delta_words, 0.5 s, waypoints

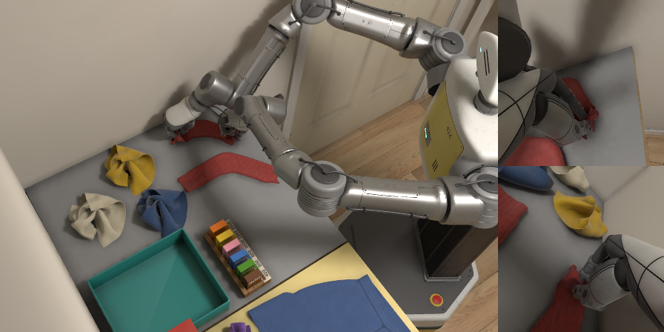R -130 1489 1024, -9 98 19, -91 -1 -41, 0, tips 18 45 132, 19 61 134, 7 49 68, -11 46 60. L 39 1490 1028, 0 100 -1, 91 0 -43, 0, tips 17 -42 132, 18 -59 133, 7 -48 68, -11 -46 60. Base. Camera 1504, 5 85 52, 100 -6 0

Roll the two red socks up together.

R down 5 tipaway 0 open 1t501513495i502486494m500499500r500500500 L left 2 down 2 tipaway 0t502483495i502515495m500500500r500501501 B500500500
